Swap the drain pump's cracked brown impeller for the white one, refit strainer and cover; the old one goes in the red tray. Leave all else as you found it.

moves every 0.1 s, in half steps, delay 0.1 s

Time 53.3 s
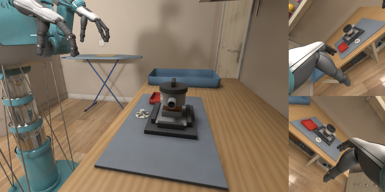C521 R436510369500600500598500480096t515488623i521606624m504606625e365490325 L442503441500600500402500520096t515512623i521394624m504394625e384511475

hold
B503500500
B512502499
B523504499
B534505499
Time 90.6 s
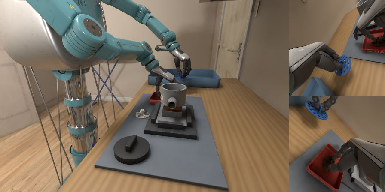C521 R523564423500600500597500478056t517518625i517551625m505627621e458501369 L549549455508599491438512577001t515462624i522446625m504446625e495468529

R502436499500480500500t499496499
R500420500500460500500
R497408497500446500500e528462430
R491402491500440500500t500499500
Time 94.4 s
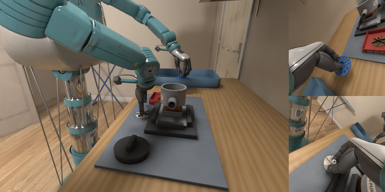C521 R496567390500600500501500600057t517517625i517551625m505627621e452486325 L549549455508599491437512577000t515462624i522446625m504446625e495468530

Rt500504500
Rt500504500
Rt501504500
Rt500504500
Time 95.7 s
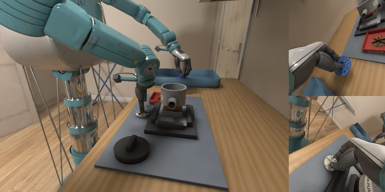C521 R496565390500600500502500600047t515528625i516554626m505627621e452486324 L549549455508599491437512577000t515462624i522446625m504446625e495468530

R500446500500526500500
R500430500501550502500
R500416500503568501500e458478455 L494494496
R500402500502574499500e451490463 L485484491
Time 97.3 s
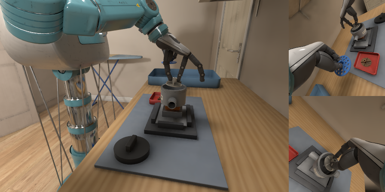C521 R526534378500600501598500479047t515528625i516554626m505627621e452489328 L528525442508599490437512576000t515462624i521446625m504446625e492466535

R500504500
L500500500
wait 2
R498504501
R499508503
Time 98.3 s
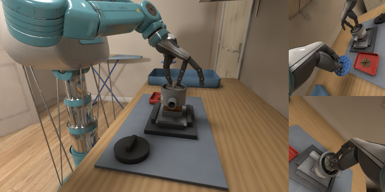C521 R526537378500600500598500478047t515528625i516554626m505627621e451490329 L528525442508599491437512577000t515462624i521446625m504446625e492466535

R500510500
R500512500
R500512500
R500512500
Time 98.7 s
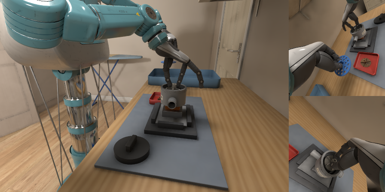C521 R526539379500600500598500478047t515528625i516554626m505627621e451491330 L528525442508599491437512577000t515462624i521446625m504446625e492466535

R500510500
R500512500
R500512500
R500512500
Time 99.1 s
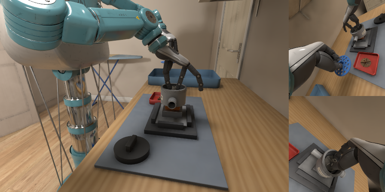C521 R526541379500600500598500478047t515528625i516554626m505627621e450492330 L528525442508599491437512577000t515462624i521446625m504446625e492466535

R500510500
R500510500
R500512500
R500512500
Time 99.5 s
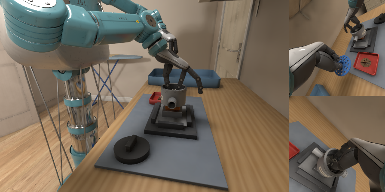C521 R526544379500600500598500478047t515528625i516554626m505627621e450493331 L528525442508599491437512577000t515462624i521446625m504446625e492466535

R500512500
R500510500
R500510500
R500512500
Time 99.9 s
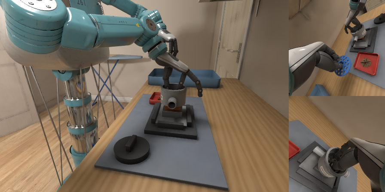C521 R526546379500600500598500478047t515528625i516554626m505627621e450493332 L528525442508599491437512577000t515462624i521446625m504446625e492466535

Lt501480492i499512495m500506497
hold
hold
Rt500494500i501500500
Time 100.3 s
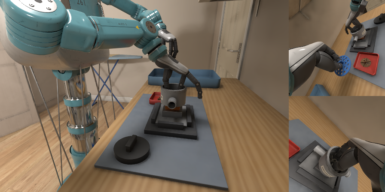C521 R526548379500600500598500478047t515528625i516553626m505627621e449494332 L528525442508599491437512577001t515462624i521446625m504446625e492466535

Ri500501500
Rt500494500i499500500
Rt499494500i499500500
Rt499494500
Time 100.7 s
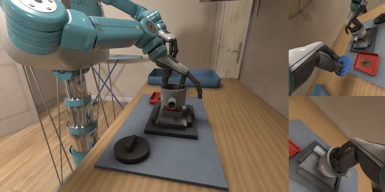C521 R526548379500600500598500478053t515522625i516553626m505627621e449494332 L528525442508599491437512577001t515462624i521446625m504446625e492466535

Rt499494500
Rt499494500
Rt499494500i500501500
Rt500494500
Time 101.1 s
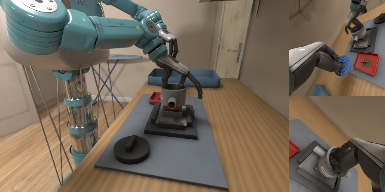C521 R526548379500600500598500478057t514518625i516552626m505627621e449494332 L528525442508599491437512577001t515462624i521446625m504446625e492466535

Rt500494500
Rt500494500
hold
Rt501494500
R498498501t501496499
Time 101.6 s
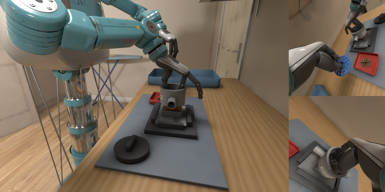C521 R526548378500600500598500478059t514515625i516553626m505627621e449494332 L528525442508599491437512577001t515462624i521446625m504446625e492466535

R500494500
R501486502t501497498
R501478502
R498468501t501497499
R498460501t501497499e510484489
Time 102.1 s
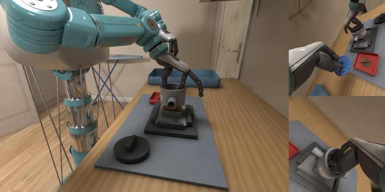C521 R526545379500600500598500478059t515516623i516553626m505627621e450493332 L528525442508599491437512577001t515462624i521446625m504446625e492466535

R500458500
R502460499
R502470499
hold
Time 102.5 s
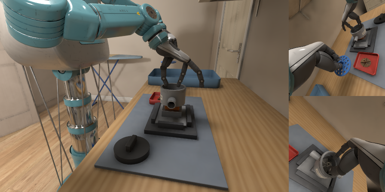C521 R526537379500600500598500478062t516513622i516553626m505627621e452490330 L528525442508599491437512577001t515462624i521446625m504446625e492466535

hold
hold
R490496487500498500500
R476490471500496500500 L501500497e505494498
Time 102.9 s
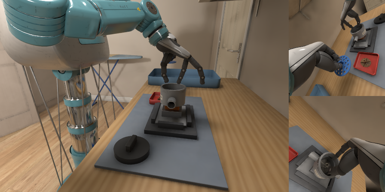C521 R526535379500600500598500478062t516513622i516553626m505627621e452490329 L528525442508599491437512577001t515462624i521446625m504446625e492466535

R462486454500492500500 L498500481500494500500
R452488442500490500500 L497502460498488501500
R446494432500492500500 L496502438498480501500
R441500428500492500500 L496504423499476503500
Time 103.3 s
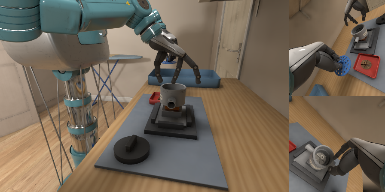C521 R519533370501600500599499483062t516513622i516553626m505627621e444487320 L528525438508599490434512574001t515462624i521446625m504446625e494468531

R440504424500492500500e423454436 L495504410499474503500
R438510425500490500500 L494504404498474501500
R439520427501490502500 L495504401498474501500e522536392
R442528430501490502500 L493506400496476502500e515530388
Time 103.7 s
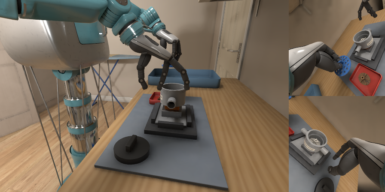C521 R506534354501600500599499489062t516513622i516553626m505627621e428478307 L527526420508599491421512560001t515462624i521446625m504446625e500477513

R450544437498492501500 L494504399498476501500
R457562447500492500500 L494506399499474503500
R467570460500490500500 L493510402498474501500
R476566471500490500500 L491516407496476502500e479514389
